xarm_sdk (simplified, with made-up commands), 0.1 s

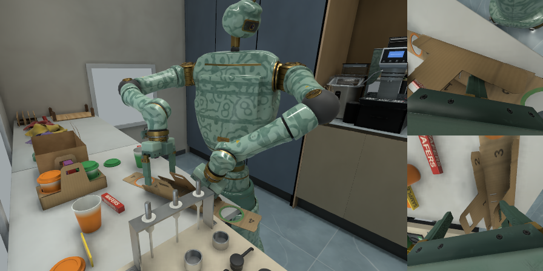R 504 -64 111, 14 13 -98, -99 2 -13, 108. L 434 32 15, 0 -48 -88, 1 88 -48, 0. Base. Camera 967 355 456, -83 -46 -32, -49 87 1
right.set_servo_cartesian([504.5, -64.2, 110.7, -172.2, 7.5, -89.9])
right.set_gripper_position(833)
left.set_servo_cartesian([433.6, 32.2, 15.0, -151.3, 0.1, 179.6])
left.set_gripper_position(0)
base.move(0.0, 0.0, 0.0)

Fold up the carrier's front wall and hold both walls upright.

right.set_servo_cartesian([490.1, -64.2, 101.8, -178.9, 8.9, -90.9])
right.set_gripper_position(832)
left.set_servo_cartesian([432.9, 31.3, 3.6, -151.7, -0.1, 179.5])
left.set_gripper_position(2)
base.move(0.0, -0.1, 0.0)
